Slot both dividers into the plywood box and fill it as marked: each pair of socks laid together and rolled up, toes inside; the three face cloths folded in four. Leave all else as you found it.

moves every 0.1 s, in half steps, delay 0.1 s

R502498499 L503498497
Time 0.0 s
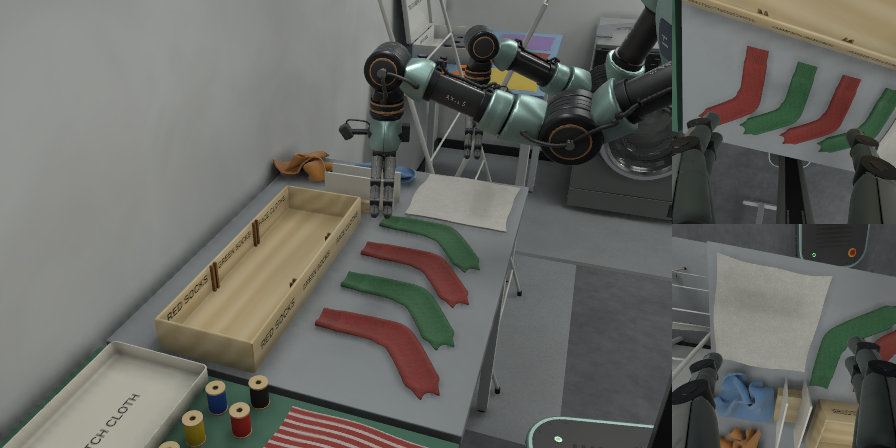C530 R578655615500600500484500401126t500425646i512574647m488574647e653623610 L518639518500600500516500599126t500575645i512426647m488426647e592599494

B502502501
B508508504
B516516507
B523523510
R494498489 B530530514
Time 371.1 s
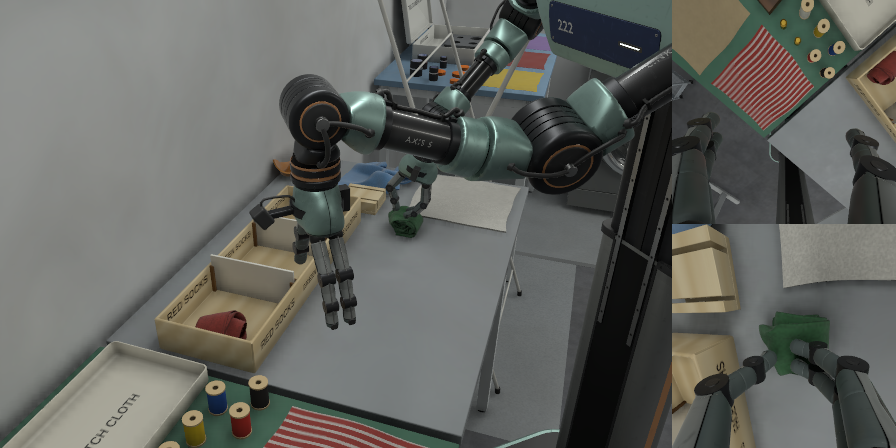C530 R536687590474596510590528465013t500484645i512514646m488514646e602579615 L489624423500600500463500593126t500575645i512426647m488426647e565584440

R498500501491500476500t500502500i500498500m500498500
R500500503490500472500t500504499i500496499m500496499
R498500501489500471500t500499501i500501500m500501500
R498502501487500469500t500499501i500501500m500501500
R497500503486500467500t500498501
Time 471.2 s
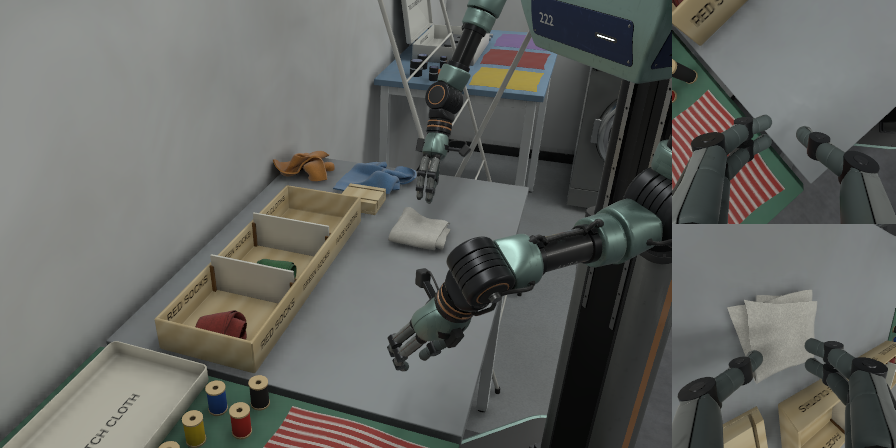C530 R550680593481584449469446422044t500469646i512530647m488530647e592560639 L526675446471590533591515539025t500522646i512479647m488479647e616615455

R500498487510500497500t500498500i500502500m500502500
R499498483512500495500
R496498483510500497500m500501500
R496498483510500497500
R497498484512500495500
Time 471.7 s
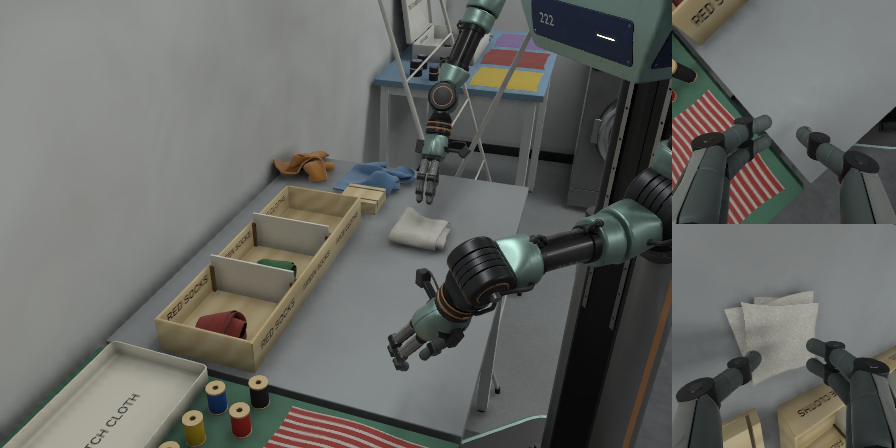C530 R549681590483588456468453418047t500467646i512531647m488531647e592560639 L526675446471590533591515539025t500522646i512479647m488479647e616615455

R496498483513500494500t500499500i500501500m500501500
R494498477519500492500
R491498474524500491500
R488500473526500491500i500501500m500501500
R487500469529500491500
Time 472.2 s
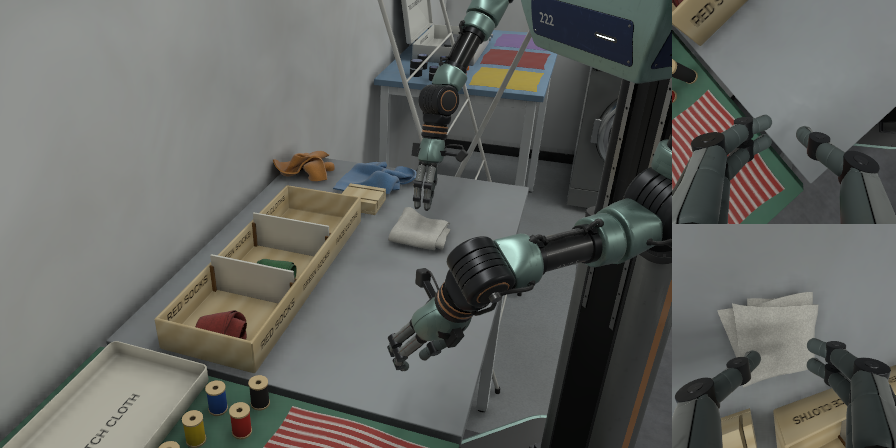C530 R548681585489594469466467412048t500467646i512532647m488532647e594565637 L526675446471590533591515539025t500522646i512479647m488479647e616615455

R489500468529500491500t500499500i500501500m500501500
R491502471528500490500
R490508469529500489500t500499500i500501500m500501500
R491512471529500489500
R491514471527500488500t500499500i500501500m500501500
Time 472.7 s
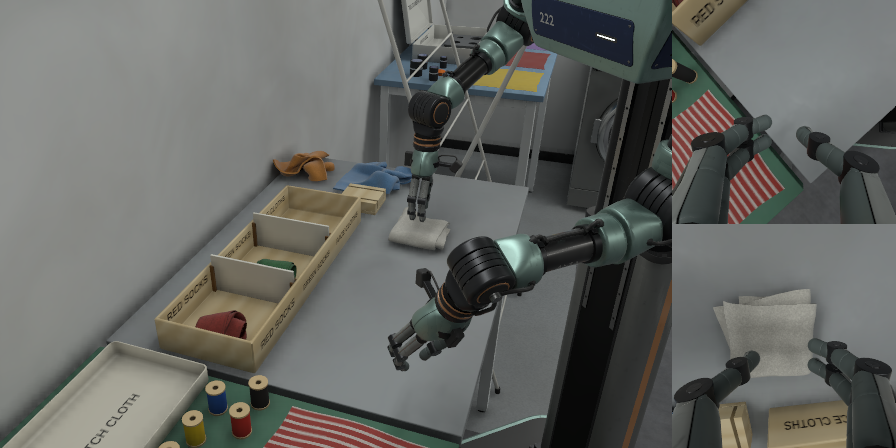C530 R544682577499600498464497407050t500466646i512533647m488533647e606592614 L526675446471590533591515539025t500522646i512479647m488479647e616615455

R493514472525500490500
R495516481522500492500t500499500i500501500m500501500
R496518485516500494500
R500522490510500497500
R502524496506500498500
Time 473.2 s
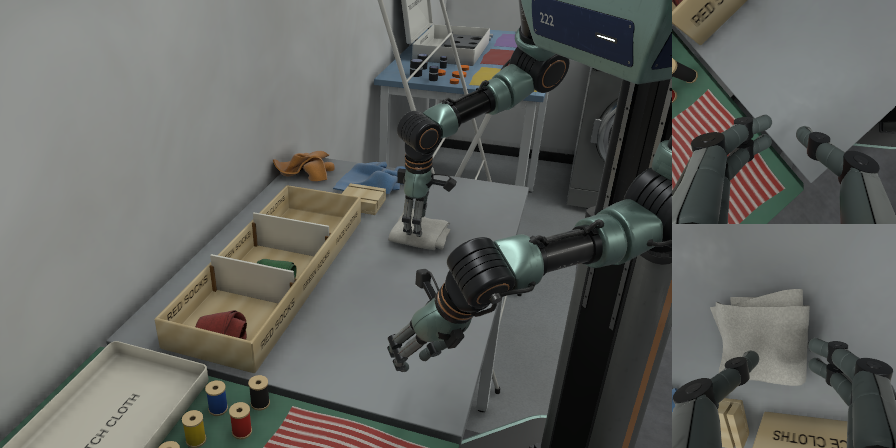C530 R542687572507598517465518408052t500465646i512534647m488534647e607605593 L526676446471590533591515539025t500522646i512479647m488479647e616615455

R502528499t500499500i500501500m500501500
R500530500
R502526499
R502520499502500499500t500501500i500499500m500499500
R502512499503500500500i500499500m500499500
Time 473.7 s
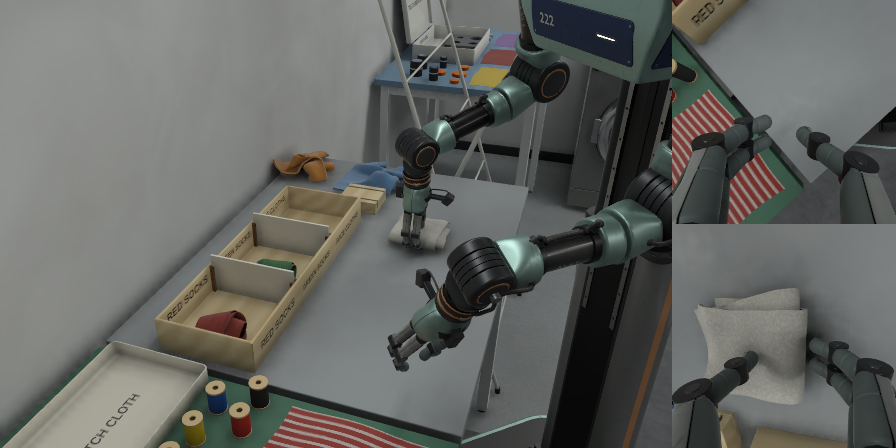C530 R542695572508598519465521409053t500464646i512535647m488535647e605607588 L526675446471590533591515539025t500522646i512479647m488479647e616615455

R500504497503500500500
R502500496504500499500t500503500i500498500m500498500
R501498494506500498500t500508498i500494499m500494499
R501498494506500498500t500505500i500495500m500495500
R499500496506500498500t500502500i500498500m500498500
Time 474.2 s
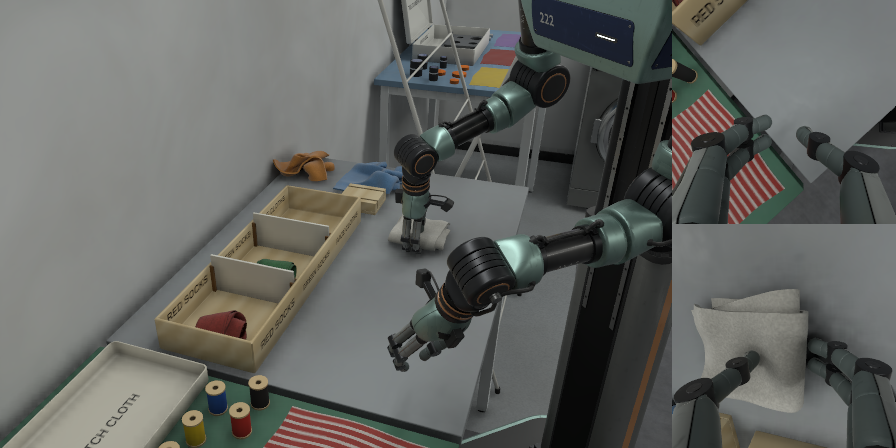C530 R542696571509597523465524409048t500467645i512532647m488532646e605609585 L526675446471590533591515539025t500522646i512479647m488479647e616615455

R499500496506500498500t500508499i500494499m500494499
R499498496506500498500t500515496i500489497m500489497
R499498496506500498500t500517495i500487497m500487497
R499500496506500498500t500513496i500489498m500489498
R502500496504500499500t500509498i500491499m500492499
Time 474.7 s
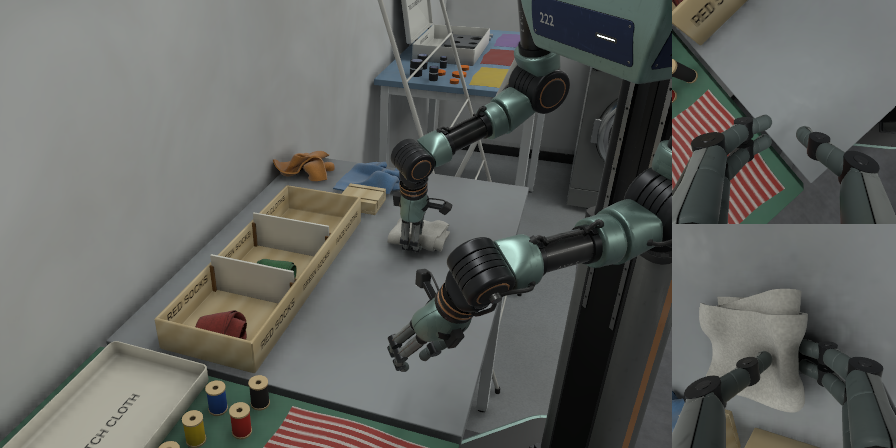C530 R541696570511595528466531411018t500484642i512519644m488519644e603611580 L526675446471590533591515539025t500522646i512479647m488479647e616615455

R502498496503500500500t500507499i500493499m500493499
R502498499t500505500m500495500
Rt500502501i500498501m500498501
Rt500500501i500500501m500499501
Rt500499501i500500501m500500501
Rt500499501
Rt500498501i500500501m500500501
R502500499502500499500t500496502i500502501m500502501
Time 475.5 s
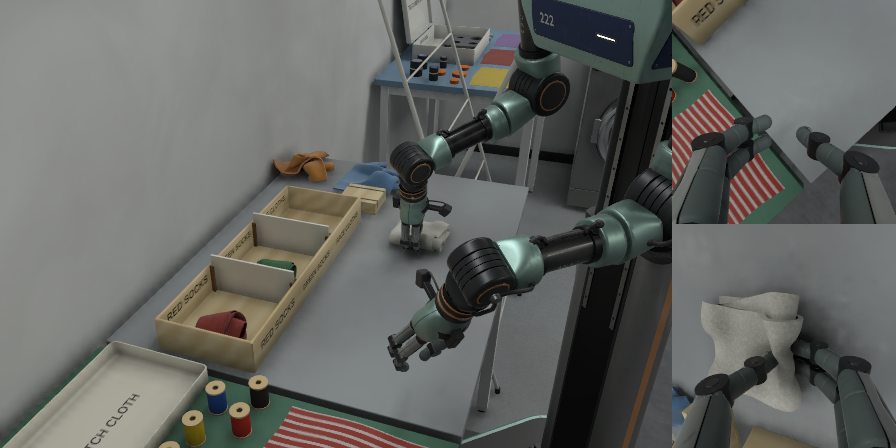C530 R541696569512595530466532412012t500486643i512515645m488515645e603611579 L526676446471590533591515539025t500522646i512479647m488479647e616615455

R500500497t500500501i500499500m500499500
R500500497503500500500t500507498i500494498m500494498
R500500497t500514494i500489496m500489496
R501500494502500499500t500514494i500489496m500489496
Rm500490497
